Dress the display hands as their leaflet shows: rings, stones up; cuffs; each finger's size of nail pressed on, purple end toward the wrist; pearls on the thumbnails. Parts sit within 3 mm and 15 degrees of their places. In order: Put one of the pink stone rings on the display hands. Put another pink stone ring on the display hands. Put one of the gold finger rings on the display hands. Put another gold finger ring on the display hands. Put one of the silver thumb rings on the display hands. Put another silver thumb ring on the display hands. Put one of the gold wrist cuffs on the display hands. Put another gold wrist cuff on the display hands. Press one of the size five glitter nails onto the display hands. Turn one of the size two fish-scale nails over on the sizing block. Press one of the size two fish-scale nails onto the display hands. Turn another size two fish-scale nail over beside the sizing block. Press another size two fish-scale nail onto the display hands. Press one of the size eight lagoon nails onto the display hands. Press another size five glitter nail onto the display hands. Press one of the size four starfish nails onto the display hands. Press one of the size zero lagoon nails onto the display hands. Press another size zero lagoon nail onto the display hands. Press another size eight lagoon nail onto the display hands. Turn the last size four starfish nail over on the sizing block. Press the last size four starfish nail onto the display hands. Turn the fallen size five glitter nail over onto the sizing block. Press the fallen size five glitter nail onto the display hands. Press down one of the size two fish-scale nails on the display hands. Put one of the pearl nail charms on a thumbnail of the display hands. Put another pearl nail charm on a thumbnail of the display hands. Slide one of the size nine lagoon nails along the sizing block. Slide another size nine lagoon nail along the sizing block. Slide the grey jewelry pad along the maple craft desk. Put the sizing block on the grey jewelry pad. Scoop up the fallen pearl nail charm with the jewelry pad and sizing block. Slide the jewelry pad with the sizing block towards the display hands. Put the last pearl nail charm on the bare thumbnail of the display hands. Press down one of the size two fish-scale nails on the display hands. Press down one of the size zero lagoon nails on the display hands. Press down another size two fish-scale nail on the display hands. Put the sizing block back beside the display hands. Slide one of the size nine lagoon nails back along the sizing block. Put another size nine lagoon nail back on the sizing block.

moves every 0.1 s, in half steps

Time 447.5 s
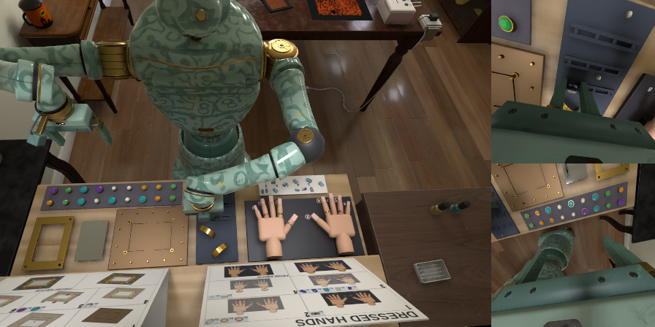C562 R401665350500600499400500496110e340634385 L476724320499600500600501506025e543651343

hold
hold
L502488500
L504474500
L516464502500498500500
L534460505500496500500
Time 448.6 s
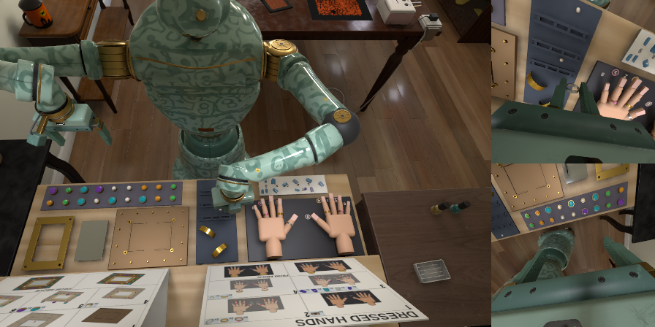C562 R401665350500600499400500496110e340634385 L499710322498600499598502518025e565641351

L602482507502476498500
L602492505502472498500
L602496503502470500500
L604500503502468500500
L604500503500468498500
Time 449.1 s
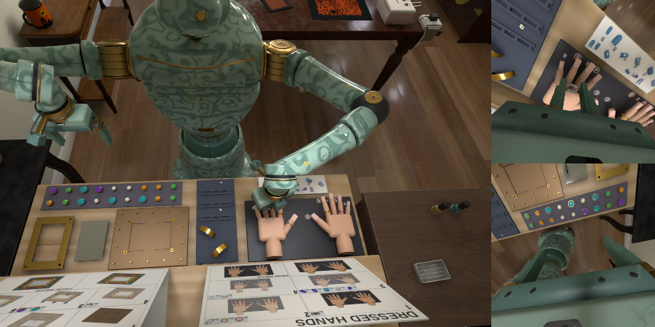C562 R401665350500600499400500496110e340634385 L527707323498600500590502543025e585640366

L602500503500468498500
L600500503500468498500
L596504501500470498500
L586512500500474498500
L558530498500482500500
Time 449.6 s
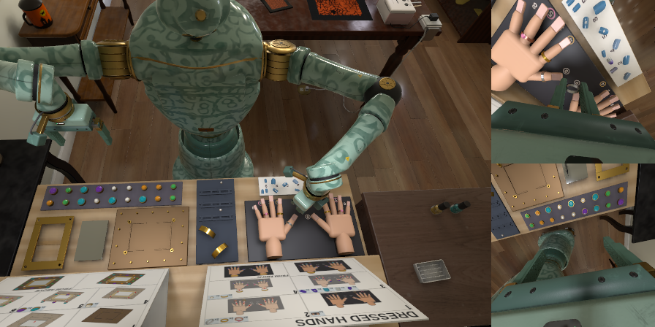C562 R401665350500600499400500496110e340634385 L553709323499600499575501567025e597643380

L530542497500492500500
L514536496
L504522498
L500510500
L500502500
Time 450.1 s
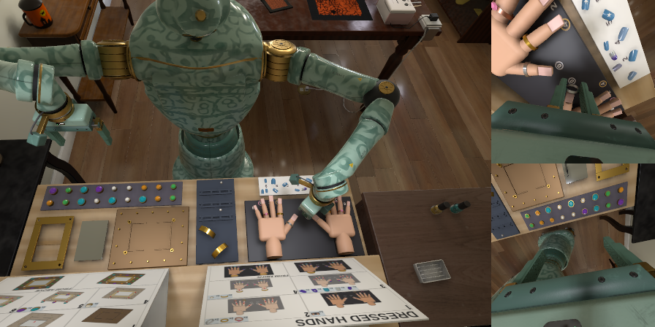C562 R401665350500600499400500496110e340634385 L558717322499600499572501569025e598647381

hold
hold
hold
L504498496
L508500492
L514500486
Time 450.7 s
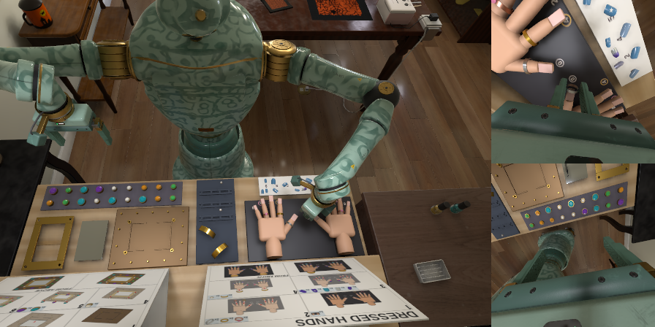C562 R401665350500600499400500496110e340634385 L559717320499600499572501569025e598647381

L517498481
L517498481
L519498481
L518498483
L514498488
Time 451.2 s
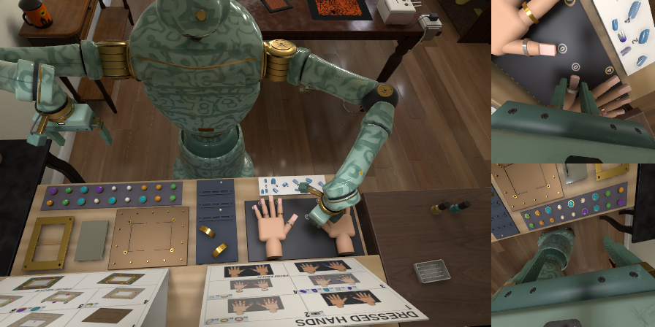C562 R401665350500600499400500496110e340634385 L564717315498600499572502569025e597647379

hold
L502500498500498500504
L500500500
hold
hold
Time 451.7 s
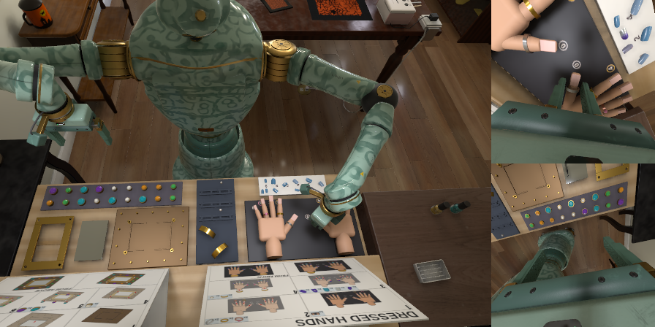C562 R401665350500600499400500496110e340634385 L564717315498600499572502570029e597647379

hold
hold
L496498504
L492498508
L492500508
L494500508
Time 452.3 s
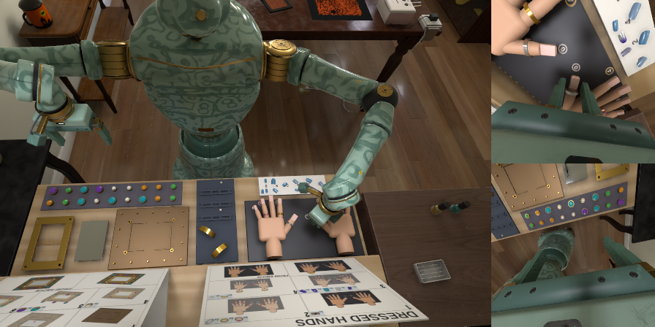C562 R401665350500600499400500496110e340634385 L563717316499600499572502570029e597647379

hold
hold
hold
L500498500500500500497
hold
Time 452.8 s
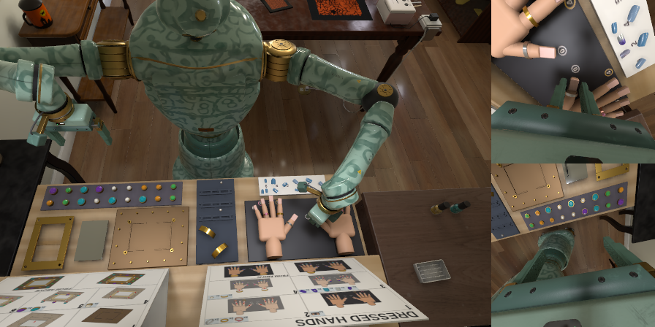C562 R401665350500600499400500496110e340634385 L563717316499600499572501570026e597647379

L500498500500500500497
hold
L502500500
L504500498
L506500496
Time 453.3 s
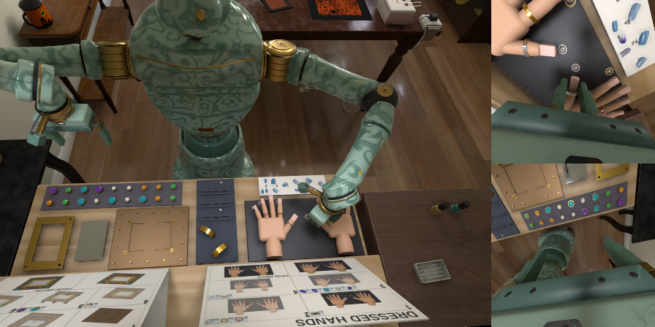C562 R401665350500600499400500496110e340634385 L563717316499600499572501570023e597647379

L506498494
L508498494
L508500494
L504500496
hold
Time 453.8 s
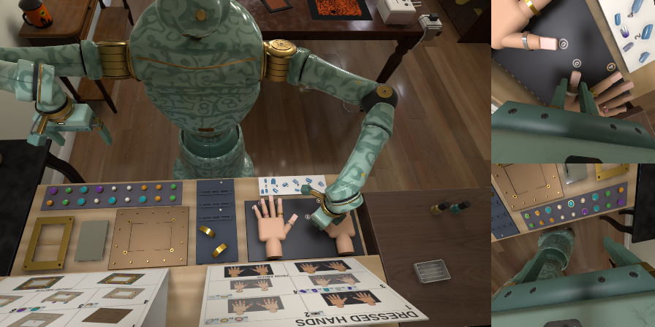C562 R401665350500600499400500496110e340634385 L565717314498600499572501570023e596648378

L500498502500500498503
L498498504
L496500504
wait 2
L500498502
hold
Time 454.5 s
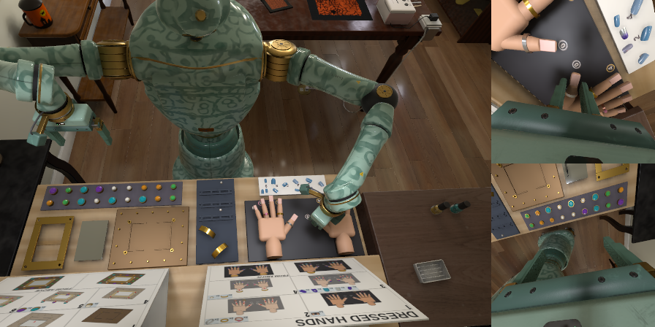C562 R401665350500600499400500496110e340634385 L564717315499600500572501570026e596647378

hold
hold
L500486500
L500472500500502500500
L496460500500504500500
L488456498500508500503
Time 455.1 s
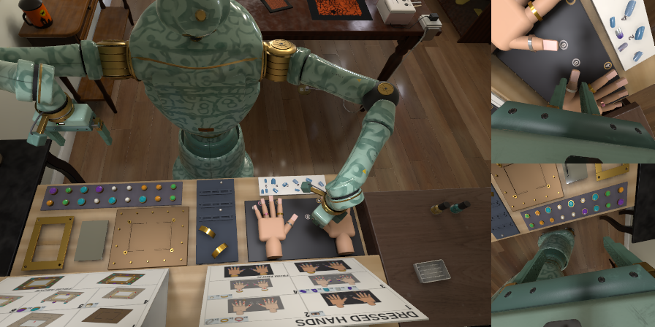C562 R401665350500600499400500496110e340634385 L564711315499600499573501569026e597645379

L458468491500526502500
L430484486500546500500
L409494481500560500500
L399498479500566500500
L397500479500568500500
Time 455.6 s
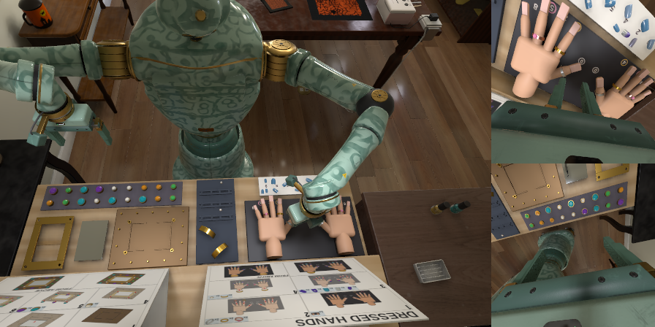C562 R401665350500600499400499496110e340634385 L545707310499600500595501531029e588644368

L397500479500568500500
L395498479500570502500
L397498479498568502500
L397502479498568500500
L399508479500564500500
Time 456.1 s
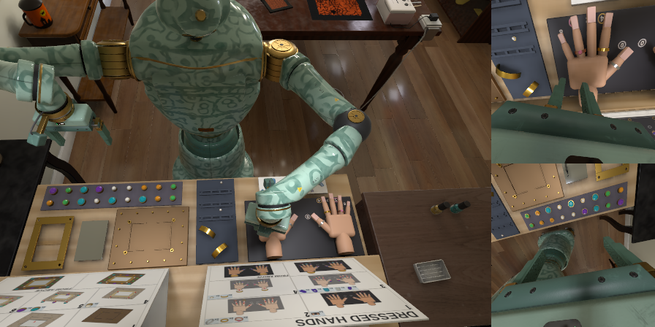C562 R401665350499600499400499496110e340634385 L516707304499600500594501466029e570647353

L407524479500558500500
L419540480498548502500
L438544486498536502500
L454538489498524500500
L472528491498514500500
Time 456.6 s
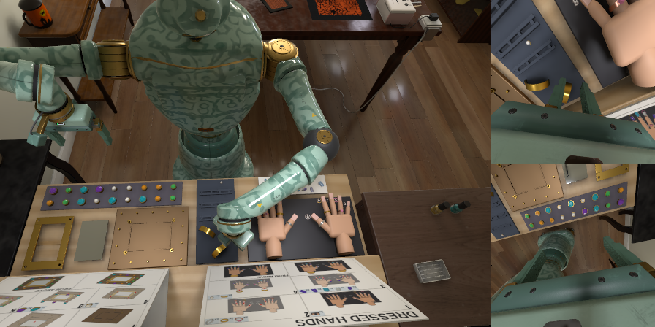C562 R401665350500600499400499496110e340634385 L496717300499600501572501431029e552655345

L484516494498508500500
L494506498498504500500
hold
L500500502
hold
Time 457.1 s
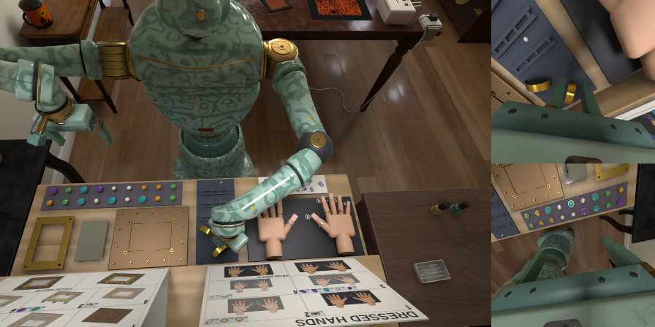C562 R401665350500600499400500496110e340634385 L494719299499600500570501428029e550657345

hold
hold
L502506500500502500500
L502514500
L500520498500502500500
L500522498500504500500
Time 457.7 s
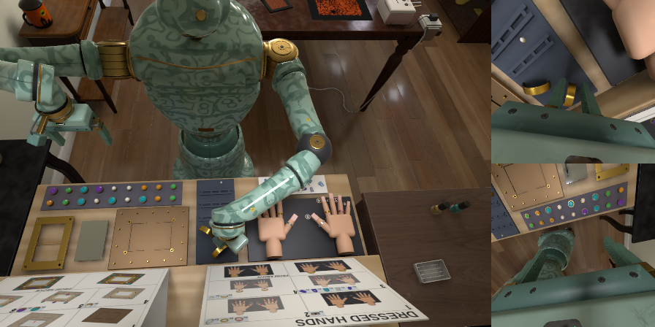C562 R401665350500600499400500496110e340634385 L494722299499600500569501427029e550659345

L500520500
L500514500500502500500
hold
L500502502
L500500502498500500494
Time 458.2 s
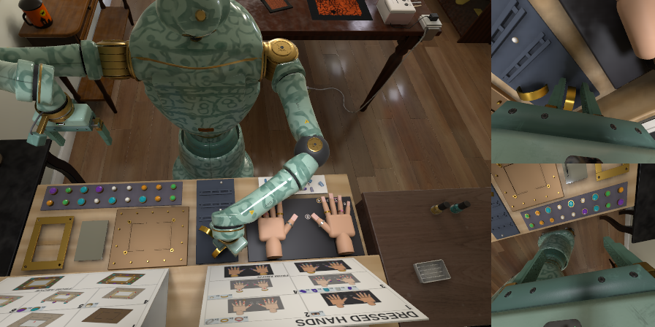C562 R401665350500600499400500496110e340634385 L494725298499600500567501426029e549661345

hold
hold
L500498502500500500494
hold
L500498500500500500494
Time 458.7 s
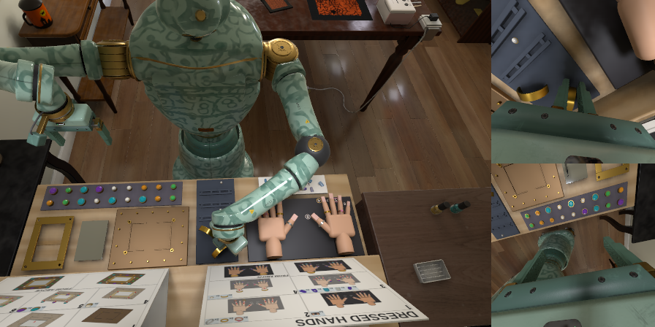C562 R401665350500600499400500496110e340634385 L494725298499600500567500426017e549661345

L500500500
hold
hold
L500500502500500500494
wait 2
L500488502
L500476502
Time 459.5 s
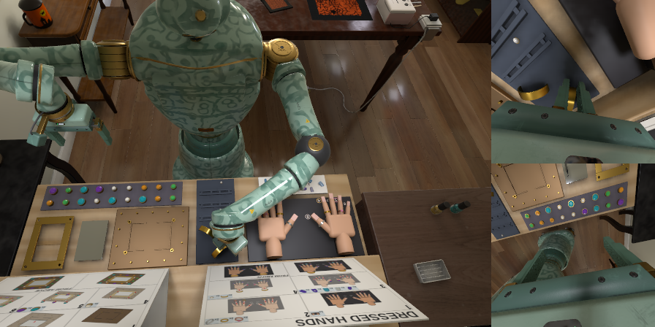C562 R401665350500600499400500496110e340634385 L494724298499600500567500426015e550661345

L502462500500502500500
L510452498500504500500
L528444497502512502500
L550440497502524500500
L568446496500534500500
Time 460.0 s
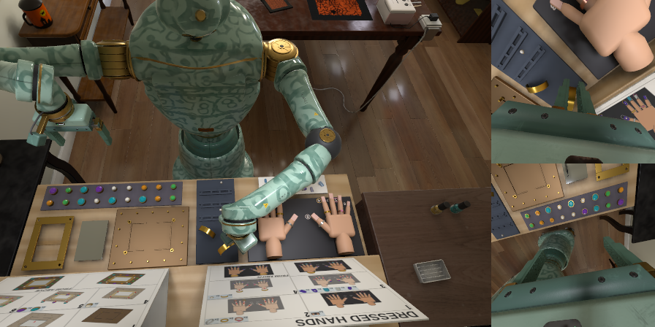C562 R401665350500600499400500496110e340634385 L502710298499600500556501417015e555654346

L582456492500542500500
L592474489500548498500
L594488487500550498500
L588498490500548500500
L582502488500542500500
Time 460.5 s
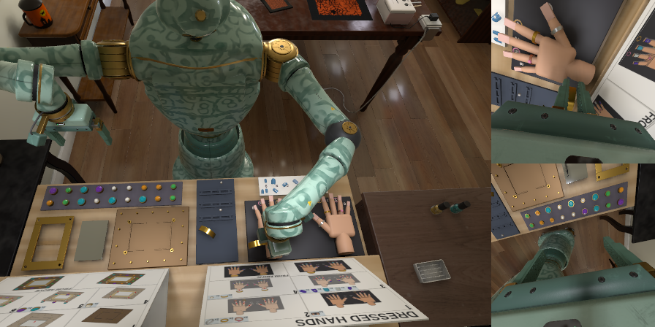C562 R401665350500600499400500496110e340634385 L526705295498600500515500401015e569655352

L566504486500528498500
L552508485500514498500
L534506487
L520504491
L510502496
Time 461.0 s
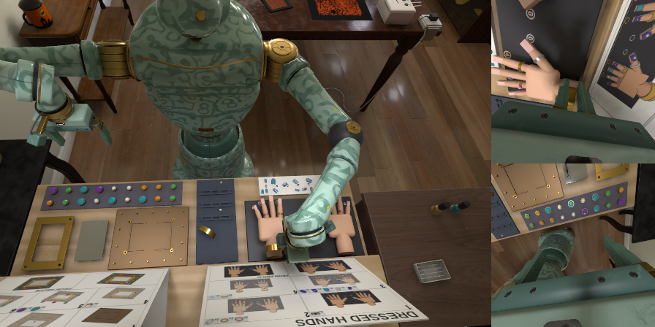C562 R401665350500600499400500496110e340634385 L537707291499600500506500400015e572657354

hold
hold
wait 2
L500510500
L500522500
L498528500e500508500
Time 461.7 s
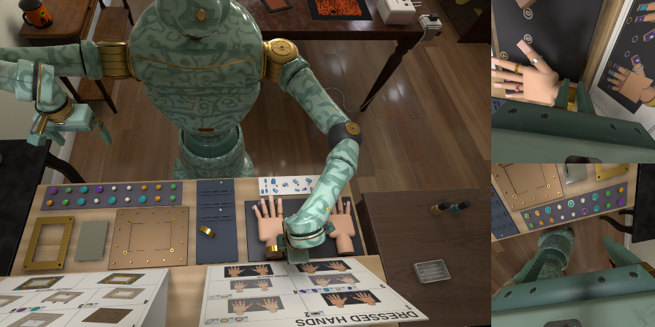C562 R401665350500600499400500496110e340634385 L537710291499600500506500400015e572659354

L498526500
L500522500
L500516502
L500508502
L500500502500502500510
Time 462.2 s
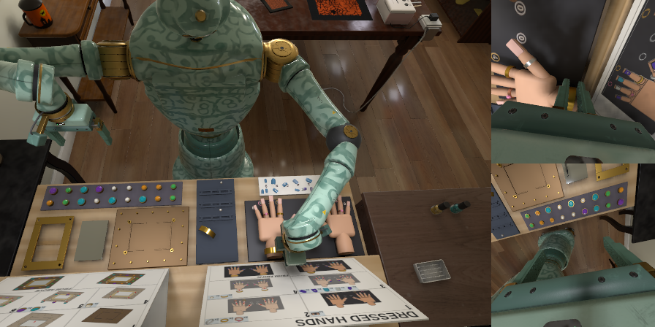C562 R401665350500600499400500496110e340634385 L537715291499600500506500400015e572661354

L500498500500500500507
hold
hold
hold
hold
L500488502
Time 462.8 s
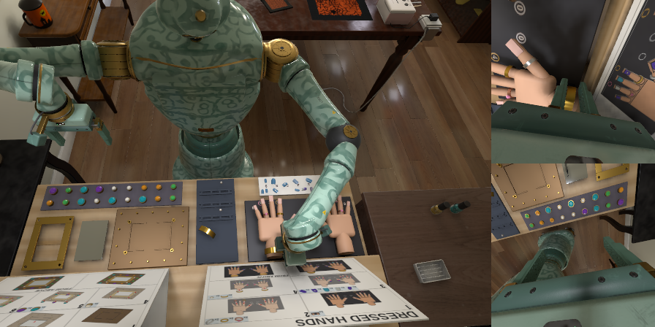C562 R401665350500600499400500496110e340634385 L537715291499600500506500400022e572661354

L502474502
L502460502
L498454502500502500506
L476462509500510500500
L448476517500520500500
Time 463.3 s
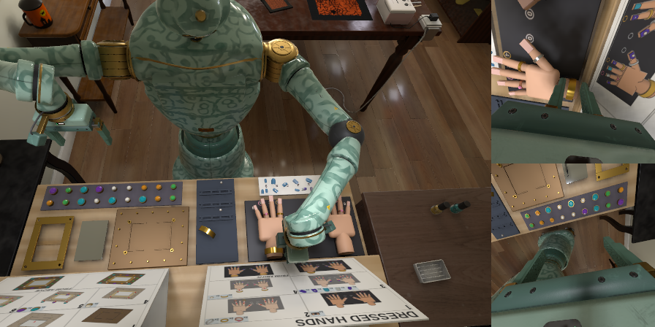C562 R401665350500600499400500496110e340634385 L535706291499600500502500400028e572656354

L425488524500528500500
L409496527500532500500
L403500529500534500500
L405504529500534500500
L405512527500532502500
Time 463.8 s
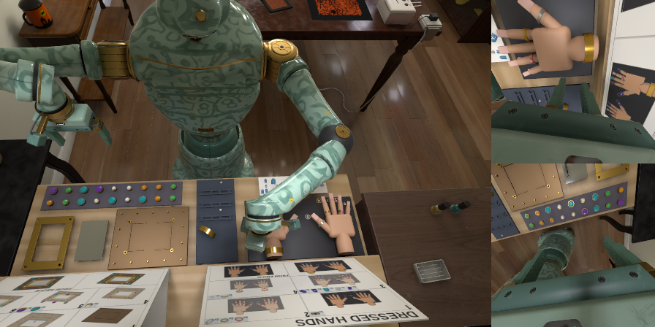C562 R401665350500600499400500496110e340634385 L511705298500600499473499404028e563656349

L407520523500528502500
L414534516500524500500
L424546512500520500500
L440544508500514500500
L454538505500510500500
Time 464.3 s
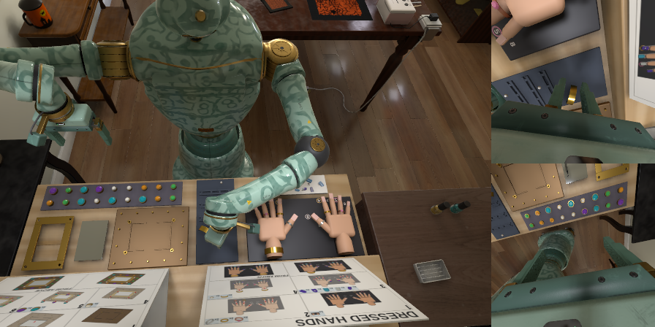C562 R401665350500600499400500496110e340634385 L489715302500600500453500412028e548662345

L470526503500506502500
L482516503500504502500
L494506500
hold
hold
hold
